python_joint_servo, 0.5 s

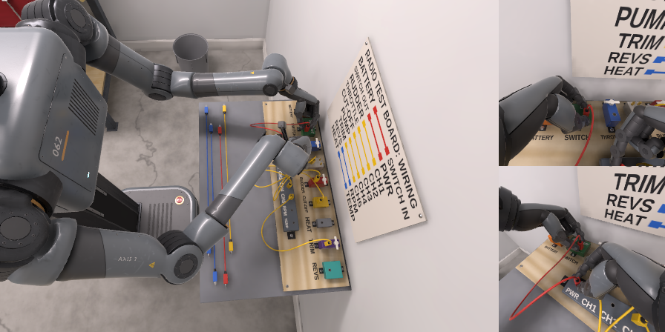R joints 44 14 -46 75 49 -57 50, 609 111 47, -33 51 -80, 94 25 -24, 0, tips 9 34 123, 24 51 124, 6 45 63, -14 43 56. L joints 23 12 -5 84 28 -62 41, 682 171 53, 8 -61 -79, -95 -28 12, 4, tips 15 -33 123, 25 -62 125, 6 -45 64, -14 -43 57. Torso joints 715. Base. Camera 418 -299 850, 7 38 -92, 100 -7 5
right.servo_j([0.768, 0.237, -0.810, 1.309, 0.855, -0.987, 0.871])
right.gripper.move(0.000)
right.move_thumb(0.009, 0.034, 0.123)
right.move_index(0.024, 0.051, 0.124)
right.move_middle(0.006, 0.045, 0.063)
right.move_ring(-0.014, 0.043, 0.056)
left.servo_j([0.400, 0.217, -0.094, 1.474, 0.486, -1.076, 0.711])
left.gripper.move(0.004)
left.move_thumb(0.015, -0.033, 0.123)
left.move_index(0.025, -0.062, 0.125)
left.move_middle(0.006, -0.045, 0.064)
left.move_ring(-0.014, -0.043, 0.057)
torso.move(0.715)
base.move(0.000, 0.000, 0.000)

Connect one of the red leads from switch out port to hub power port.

right.servo_j([0.775, 0.225, -0.812, 1.268, 0.863, -0.968, 0.853])
right.move_thumb(0.020, 0.062, 0.112)
right.move_index(0.022, 0.029, 0.112)
right.move_ring(-0.013, 0.043, 0.056)
left.servo_j([0.408, 0.218, -0.093, 1.460, 0.491, -1.071, 0.707])
left.gripper.move(0.010)
left.move_thumb(0.016, -0.028, 0.123)
left.move_index(0.025, -0.065, 0.125)
left.move_middle(0.006, -0.044, 0.074)
left.move_ring(-0.013, -0.040, 0.066)
base.move(0.000, 0.000, 0.001)
